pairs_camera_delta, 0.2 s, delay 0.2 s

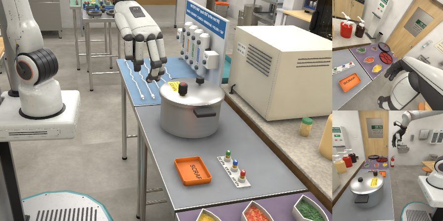R -60 -116 957, -4 88 47, 57 40 -72, 67, tips 21 21 177, 33 110 178, 9 110 178, -14 57 94, -30 56 85. Base. Camera 735, 5 -89 -46

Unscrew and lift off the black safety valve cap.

position x=+41 y=-23 z=+92 rotation rx=-0.1 ry=+15.6 rz=+8.4 grip=-2 thumb thumb_x=+0 thumb_y=+2 thumb_z=+0 index index_x=+0 index_y=+0 index_z=+0 middle middle_x=+0 middle_y=+0 middle_z=+0 ring ring_x=+1 ring_y=+0 ring_z=+0 little little_x=+0 little_y=+0 little_z=-1 | base forward=+0 left=+0 turn_left=+0.0
